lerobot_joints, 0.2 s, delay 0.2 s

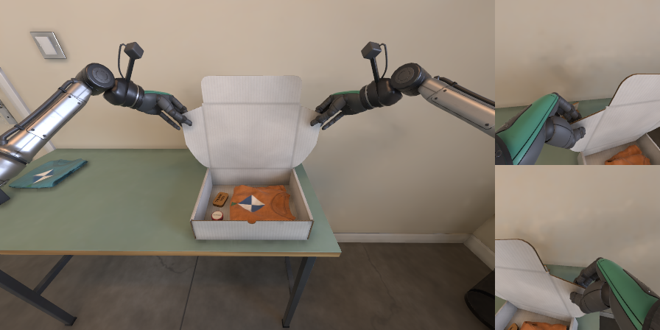R joints 101 49 -73 70 102 -53 37, 705 -199 255, 5 70 -71, 100 -7 0, 0, tips 15 39 124, 21 52 125, 4 53 125, -13 52 122, -27 50 109. L joints 87 40 -46 69 85 -65 37, 707 179 254, 2 -70 -71, -100 -4 1, 0, tips 16 -38 124, 21 -52 125, 5 -52 125, -13 -51 122, -28 -50 109. Torso joints 179. Base. Head 0 22. Camera 187 0 442, 83 0 -56, 0 -100 0
{"right_j1.pos": 101.3, "right_j2.pos": 48.8, "right_j3.pos": -72.6, "right_j4.pos": 70.4, "right_j5.pos": 102.5, "right_j6.pos": -53.2, "right_j7.pos": 36.5, "right_grip.pos": 0, "right_thumb_x.pos": 14.9, "right_thumb_y.pos": 38.6, "right_thumb_z.pos": 123.9, "right_index_x.pos": 20.5, "right_index_y.pos": 52.4, "right_index_z.pos": 124.8, "right_middle_x.pos": 3.8, "right_middle_y.pos": 52.5, "right_middle_z.pos": 125.0, "right_ring_x.pos": -12.9, "right_ring_y.pos": 52.3, "right_ring_z.pos": 121.9, "right_little_x.pos": -27.2, "right_little_y.pos": 49.8, "right_little_z.pos": 109.3, "left_j1.pos": 86.6, "left_j2.pos": 40.0, "left_j3.pos": -45.6, "left_j4.pos": 69.2, "left_j5.pos": 84.7, "left_j6.pos": -64.8, "left_j7.pos": 36.9, "left_grip.pos": 0, "left_thumb_x.pos": 15.6, "left_thumb_y.pos": -38.1, "left_thumb_z.pos": 123.9, "left_index_x.pos": 20.6, "left_index_y.pos": -52.2, "left_index_z.pos": 124.9, "left_middle_x.pos": 4.5, "left_middle_y.pos": -52.2, "left_middle_z.pos": 124.9, "left_ring_x.pos": -12.6, "left_ring_y.pos": -51.2, "left_ring_z.pos": 122.3, "left_little_x.pos": -27.9, "left_little_y.pos": -50.0, "left_little_z.pos": 109.1, "t1.pos": 179.4, "forward.pos": 0.0, "left.pos": 0.0, "turn_left.pos": 0.0, "pan.pos": 0.1, "tilt.pos": 21.9}

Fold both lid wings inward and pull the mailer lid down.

{"right_j1.pos": 106.4, "right_j2.pos": 55.0, "right_j3.pos": -80.8, "right_j4.pos": 84.7, "right_j5.pos": 87.2, "right_j6.pos": -47.7, "right_j7.pos": 63.5, "right_grip.pos": 0, "right_thumb_x.pos": 15.9, "right_thumb_y.pos": 48.7, "right_thumb_z.pos": 120.2, "right_index_x.pos": 20.6, "right_index_y.pos": 47.8, "right_index_z.pos": 123.0, "right_middle_x.pos": 4.1, "right_middle_y.pos": 48.8, "right_middle_z.pos": 123.2, "right_ring_x.pos": -12.1, "right_ring_y.pos": 49.3, "right_ring_z.pos": 121.0, "right_little_x.pos": -27.9, "right_little_y.pos": 50.5, "right_little_z.pos": 109.3, "left_j1.pos": 85.8, "left_j2.pos": 46.5, "left_j3.pos": -50.3, "left_j4.pos": 83.5, "left_j5.pos": 73.3, "left_j6.pos": -60.6, "left_j7.pos": 60.3, "left_grip.pos": 0, "left_thumb_x.pos": 16.4, "left_thumb_y.pos": -48.0, "left_thumb_z.pos": 120.7, "left_index_x.pos": 21.0, "left_index_y.pos": -48.4, "left_index_z.pos": 122.9, "left_middle_x.pos": 4.1, "left_middle_y.pos": -50.1, "left_middle_z.pos": 123.8, "left_ring_x.pos": -11.8, "left_ring_y.pos": -47.4, "left_ring_z.pos": 120.8, "left_little_x.pos": -27.8, "left_little_y.pos": -50.0, "left_little_z.pos": 109.1, "t1.pos": 178.5, "forward.pos": 0.0, "left.pos": -0.1, "turn_left.pos": 0.0, "pan.pos": -0.1, "tilt.pos": 22.0}
